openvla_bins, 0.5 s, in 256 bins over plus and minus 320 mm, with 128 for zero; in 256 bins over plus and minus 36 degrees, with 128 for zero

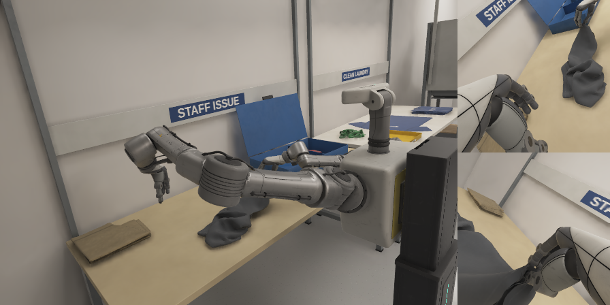R 189 133 1551, -31 88 37, -92 -37 11, 0, tips 18 49 132, 25 62 135, 7 61 135, -12 56 131. L -236 151 1059, 11 95 29, 2 29 -96, 55, tips 13 -16 134, 24 -87 135, 6 -88 135, -11 -89 132. Base. Camera 1549, -11 -95 -29

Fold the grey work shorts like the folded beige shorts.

129 130 130 128 128 127 0 128 128 128 128 128 128 128 128 128 128 128 128 129 129 132 127 122 126 144 128 128 128 128 128 128 128 128 128 128 128 128 128 128 128
